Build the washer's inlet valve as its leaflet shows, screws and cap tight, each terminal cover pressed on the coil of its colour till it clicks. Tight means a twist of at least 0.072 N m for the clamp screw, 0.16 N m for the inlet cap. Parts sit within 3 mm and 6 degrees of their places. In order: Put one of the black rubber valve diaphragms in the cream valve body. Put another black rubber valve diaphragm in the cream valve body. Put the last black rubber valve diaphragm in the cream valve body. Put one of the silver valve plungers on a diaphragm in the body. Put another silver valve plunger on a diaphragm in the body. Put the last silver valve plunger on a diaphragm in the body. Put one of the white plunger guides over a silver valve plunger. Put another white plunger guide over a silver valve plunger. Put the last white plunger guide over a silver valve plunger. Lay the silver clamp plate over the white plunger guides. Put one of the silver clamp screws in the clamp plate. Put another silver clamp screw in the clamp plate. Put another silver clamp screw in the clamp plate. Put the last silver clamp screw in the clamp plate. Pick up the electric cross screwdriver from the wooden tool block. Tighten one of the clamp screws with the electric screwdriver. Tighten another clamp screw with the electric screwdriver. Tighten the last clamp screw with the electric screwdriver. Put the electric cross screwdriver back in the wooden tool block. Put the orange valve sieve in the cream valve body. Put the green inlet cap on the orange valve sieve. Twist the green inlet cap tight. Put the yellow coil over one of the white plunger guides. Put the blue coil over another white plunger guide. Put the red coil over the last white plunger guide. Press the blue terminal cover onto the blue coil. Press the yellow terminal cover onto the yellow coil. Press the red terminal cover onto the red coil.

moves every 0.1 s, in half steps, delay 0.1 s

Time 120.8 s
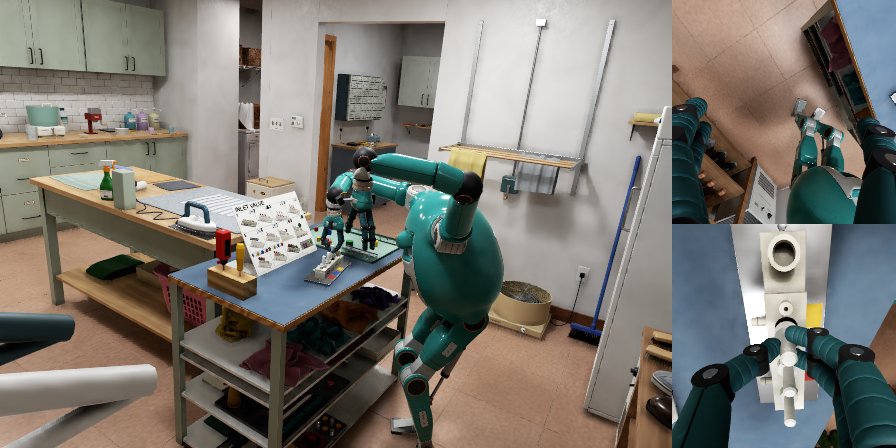C517 R509666709501600497594498467003t500490646i512509647m488510647e529605783 L526607580500600500462500593126t500575645i512426647m488426647e599562572

R500508500501502502500e500498500
R500510500e499498498
R500508500e499500498
R500508500e499502498
R498508501
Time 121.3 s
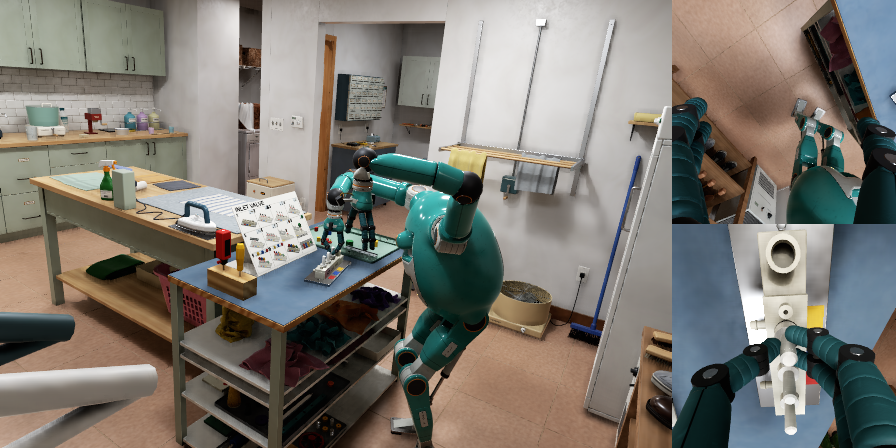C517 R510668709500600498594499466003t500490646i512509647m488510647e529605783 L526607580500600500462500593126t500575645i512426647m488426647e599562572

R500510500
R500508500
hold
hold
hold
Rt500490500i500501500m500512500
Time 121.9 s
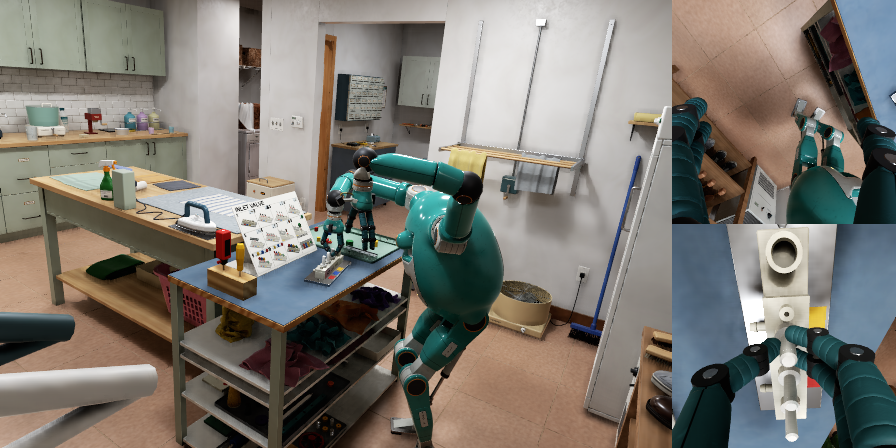C517 R509670709500600498594499466002t500490646i512509647m488510647e529605783 L526607580500600500462500593126t500575645i512426647m488426647e599562572

Rt500483499m500511499
Rt500485498i500502500m500510498
Rt500494500i500501500m500515500
Rt500503501m500511501
Rt500506501i500499500m500507501
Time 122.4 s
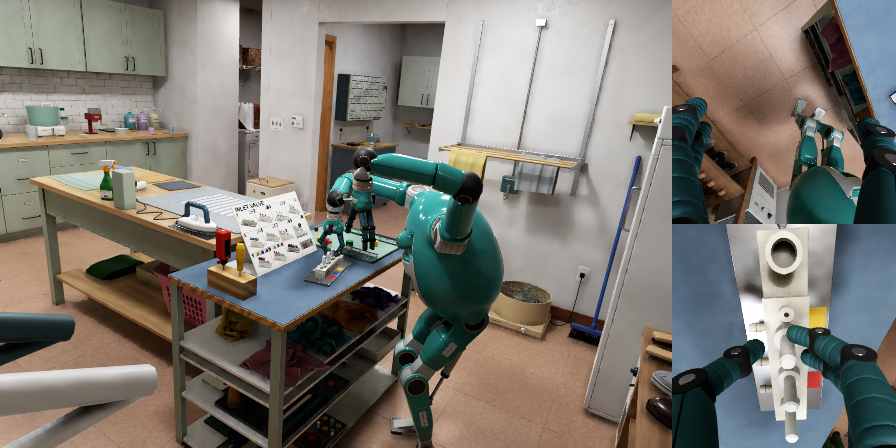C517 R509670709500600498594499466026t500475645i512511646m488525646e529606783 L526607580500600500462500593126t500575645i512426647m488426647e599562572

hold
Rt500503500
hold
hold
R500472500t500495500i500513500m500494500
